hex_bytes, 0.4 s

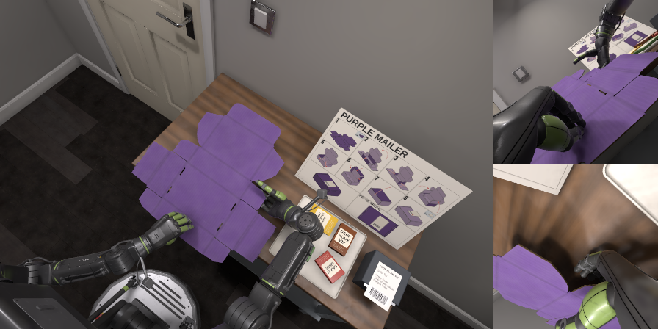R 108 886 333, -77 0 64, 16 97 19, 80, tips 15 -1 124, 21 95 125, 4 94 125, -13 95 122, -28 95 107. L -126 961 210, 54 73 41, -59 68 -43, 0, tips 15 -44 123, 22 -52 126, 4 -50 125, -12 -51 122, -28 -53 109. Base. Camera 1810, 6 91 42, 100 -7 0

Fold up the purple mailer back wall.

7CD7E095E8C28338032A68008008008008008008008008008008008008008008007FA7B27A3800800800FFF81B7637C17F285C7D98018217EA800800800800800800800800800
